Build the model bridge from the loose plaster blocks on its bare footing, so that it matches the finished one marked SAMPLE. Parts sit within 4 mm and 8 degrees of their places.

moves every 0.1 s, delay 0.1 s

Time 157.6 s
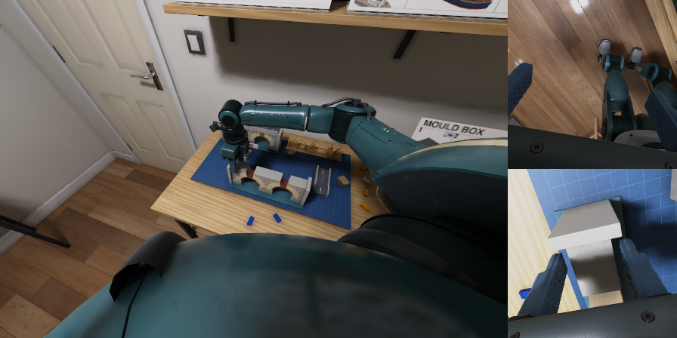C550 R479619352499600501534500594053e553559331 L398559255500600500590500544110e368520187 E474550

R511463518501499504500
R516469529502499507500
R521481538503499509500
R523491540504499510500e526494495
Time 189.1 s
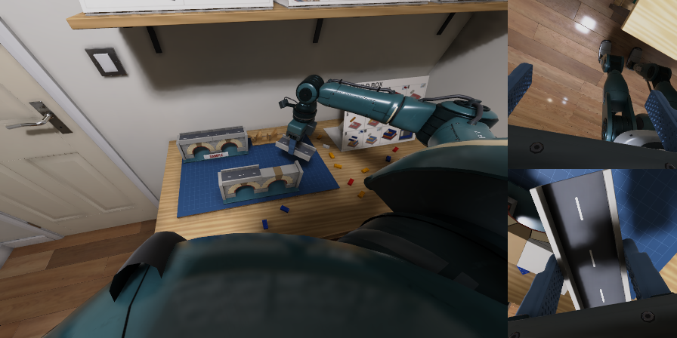C550 R529609360499600502549499587055e592552316 L398558255500600500590500544110e368520187 E474550

R476498471499470500500
R479504475500470500500
R484507480500472500500
R490509487499475500500
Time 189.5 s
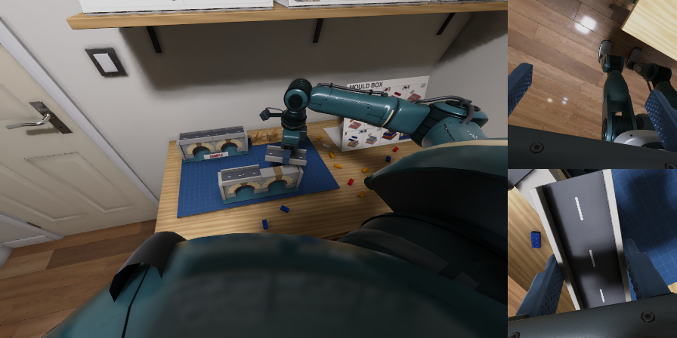C550 R520609348499600501506499600055e590554318 L398558255500600500590500544110e368520187 E474550

R494509493499481500500
R498510498500488500500
R500507500500494500500
R500503500
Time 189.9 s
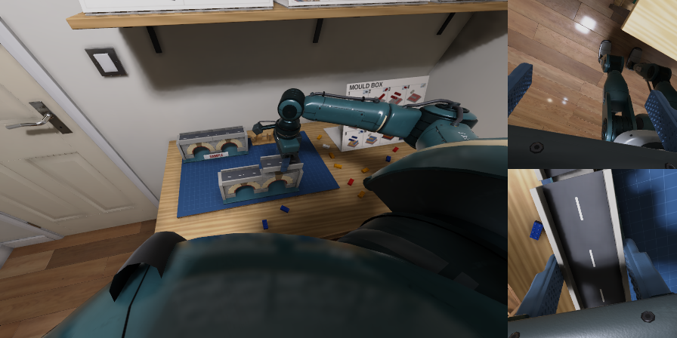C550 R518613345499600501481499598055e589556318 L398558255500600500590500544110e368520187 E474550

hold
R500500500
hold
R500502500
R500507499
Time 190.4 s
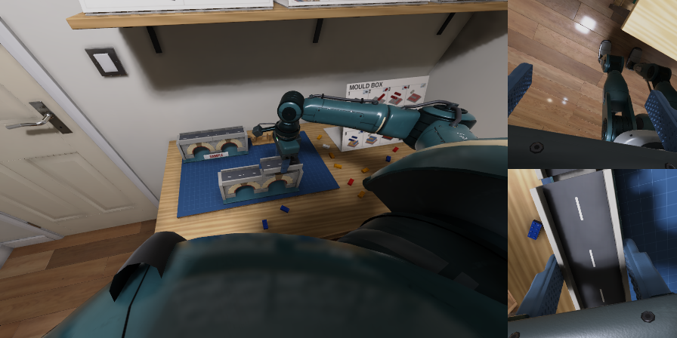C550 R517613345499600501480499598055e589556318 L398558255500600500590500544110e368520187 E474550

R498509498500499501500
R497507499
R498504499500500500500e498498502
R499503500
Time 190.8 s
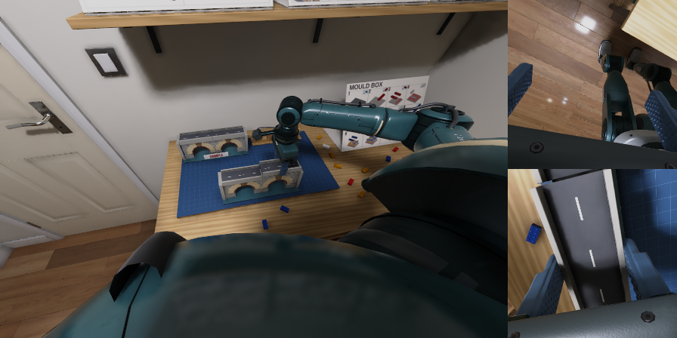C550 R517617345498600500480499598055e589557318 L398558255500600500590500544110e368520187 E474550

R499503500
R499506500
R500507500
R500506500
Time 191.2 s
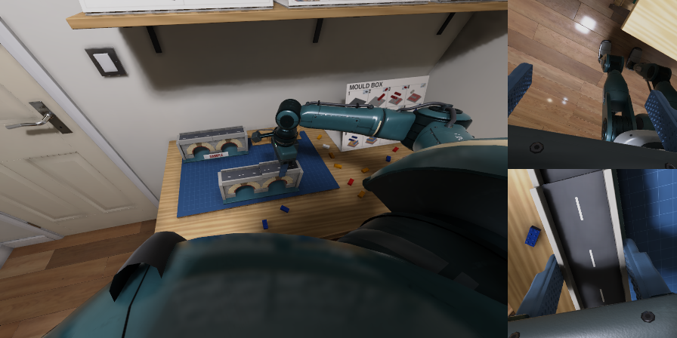C550 R516619345498600500480499598055e588556318 L398558255500600500590500544110e368520187 E474550

R500504500
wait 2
R500500500
hold
R500500500500500500515
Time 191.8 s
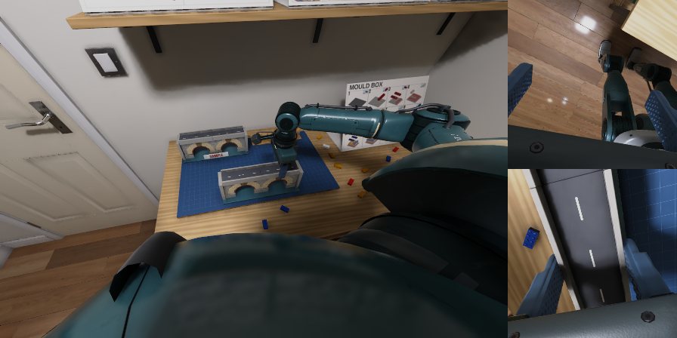C550 R516620345498600501480499598055e588557318 L398558255500600500590500544110e368520187 E474550

hold
hold
hold
R500495500
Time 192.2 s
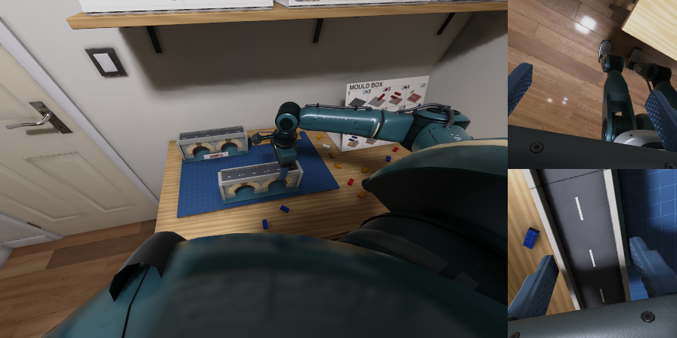C550 R516620345498600501480499598070e588557318 L398558255500600500590500544110e368520187 E474550

R500487500
R500476499
R501466497
R502459491
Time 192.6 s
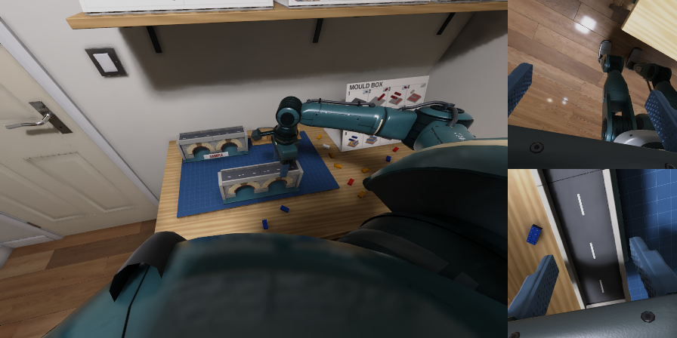C550 R516613344498600501480499598070e589554318 L398558255500600500590500544110e368520187 E474550

R503456484
R505460475
R507466466
R508476463
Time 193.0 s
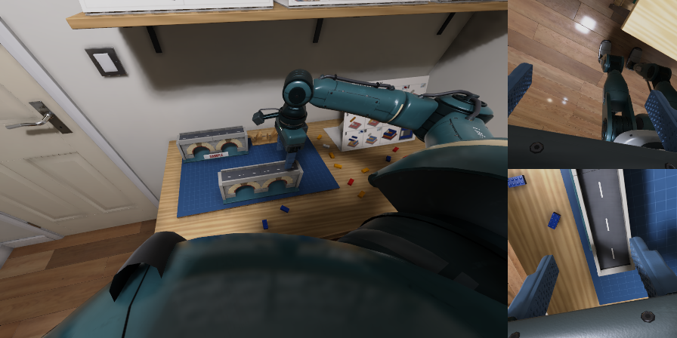C550 R518597338498600501480499598070e592550317 L398558255500600500590500544110e368520187 E474550

R507486464
R506495470
R504501479
R502503488
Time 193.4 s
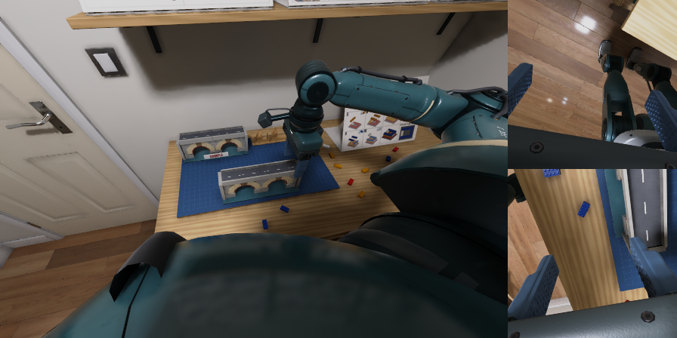C550 R521590323498600501480499598070e596547314 L398558255500600500590500544110e368520187 E474550

hold
hold
hold
hold
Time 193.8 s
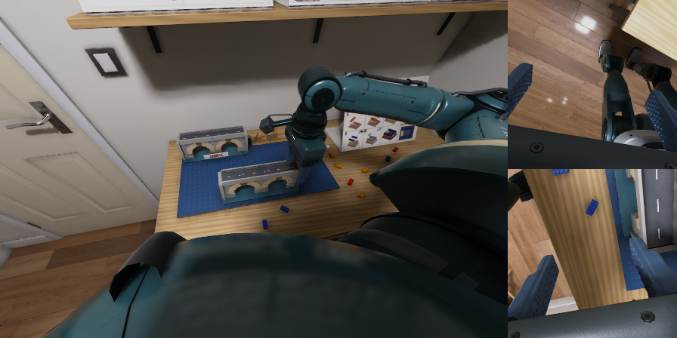C550 R521590320498600500480499598070e597547313 L398558255500600500590500544110e368520187 E474550

hold
hold
hold
hold
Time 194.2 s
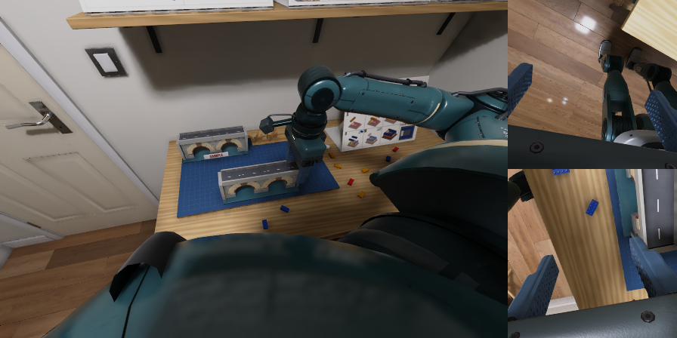C550 R521590320498600500480499598070e597547313 L398558255500600500590500544110e368520187 E474550

hold
hold
hold
hold
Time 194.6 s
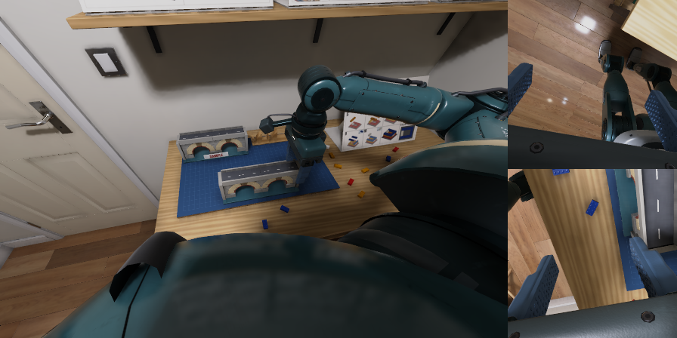C550 R521590320498600500480499598070e597547313 L398558255500600500590500544110e368520187 E474550

done
